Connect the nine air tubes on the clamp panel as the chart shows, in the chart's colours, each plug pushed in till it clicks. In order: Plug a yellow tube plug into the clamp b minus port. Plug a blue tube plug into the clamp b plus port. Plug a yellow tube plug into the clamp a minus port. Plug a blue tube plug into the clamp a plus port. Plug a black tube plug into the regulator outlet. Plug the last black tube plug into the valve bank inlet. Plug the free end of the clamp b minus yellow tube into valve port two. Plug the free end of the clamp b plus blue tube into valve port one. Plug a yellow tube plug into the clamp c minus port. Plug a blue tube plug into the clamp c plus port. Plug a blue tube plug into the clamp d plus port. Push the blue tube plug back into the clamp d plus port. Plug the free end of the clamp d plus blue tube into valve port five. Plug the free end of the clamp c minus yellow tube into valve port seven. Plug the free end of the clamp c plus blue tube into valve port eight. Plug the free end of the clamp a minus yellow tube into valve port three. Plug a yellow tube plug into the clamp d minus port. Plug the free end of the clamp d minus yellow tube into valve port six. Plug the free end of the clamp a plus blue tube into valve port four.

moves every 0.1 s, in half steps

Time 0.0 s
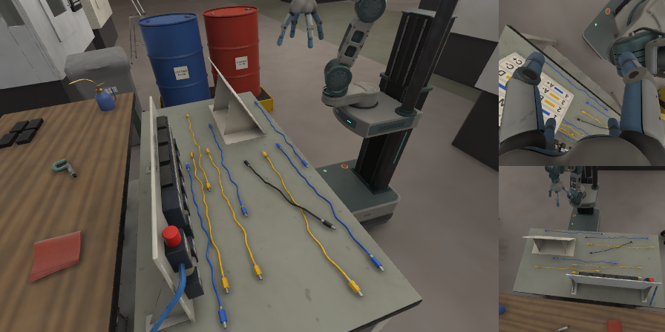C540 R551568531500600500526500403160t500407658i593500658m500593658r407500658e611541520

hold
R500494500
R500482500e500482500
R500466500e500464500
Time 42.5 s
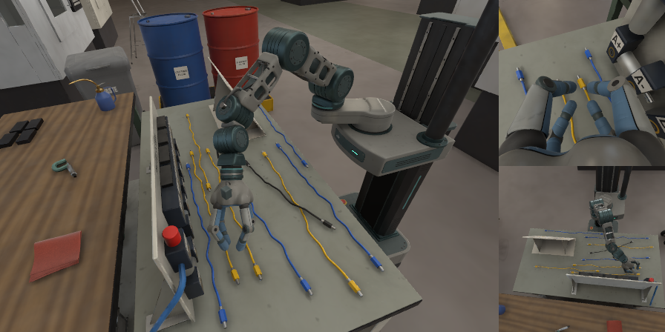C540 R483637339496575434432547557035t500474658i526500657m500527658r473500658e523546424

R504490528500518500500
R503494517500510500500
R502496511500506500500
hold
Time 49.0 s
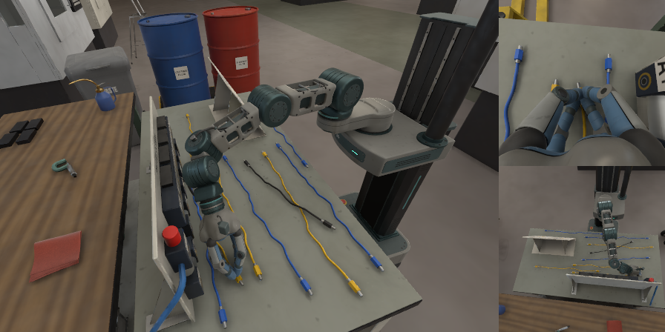C540 R482650326526578443413544521000t500494658i511500659m500510659r483500661e510579407

Rt500488499i507500497m500509497r498500495
Rt500482500i514500498m500516499r491500497
Rm500518500r490500498
Rt500490500m500513501r491500500
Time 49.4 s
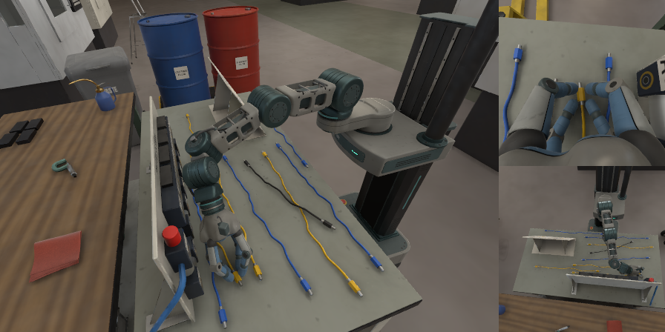C540 R482651326526578443413545521030t500476658i523500657m500525657r475500657e510580407

Ri504500500m500504500r496500500
Rr499500500
R500492500m500499500
R500472502
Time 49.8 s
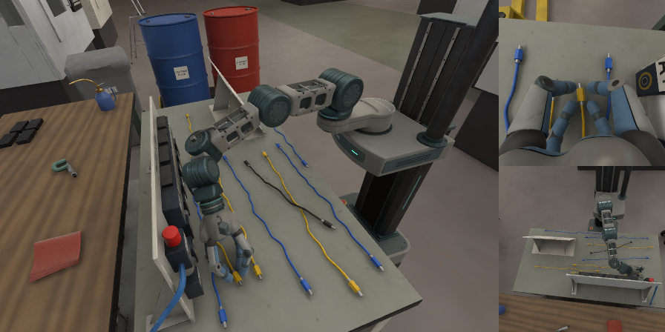C540 R482650326526578443413545521034t500473657i526500657m500527657r473500657e510579407

R499458504500504500500
R501456515498510500500
R505464526498518500500
R505476536498524500500
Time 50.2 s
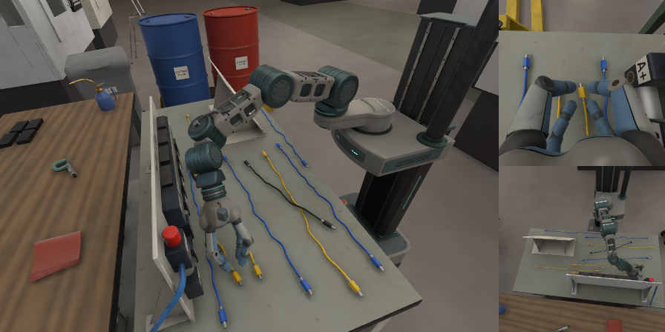C540 R483642329521577440415545529034t500473657i526500657m500527657r473500657e512568412

R506484538498528500500
R506488540498530500500
R508486540498530500500e533446546
R508486540498530500500
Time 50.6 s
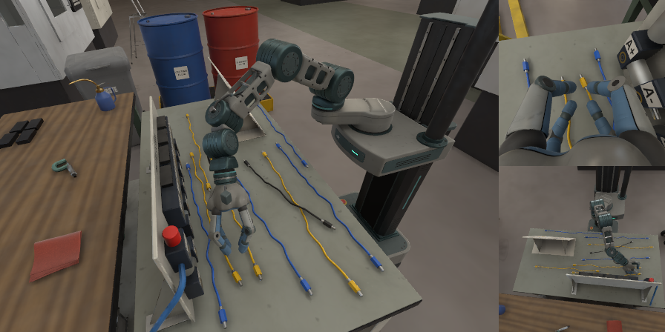C540 R484639337507576435424546545034t500473657i526500657m500527657r473500657e518554421

R506488540498530500500
R506488538498530500500
R507490536498526500500
R506492530498520500500
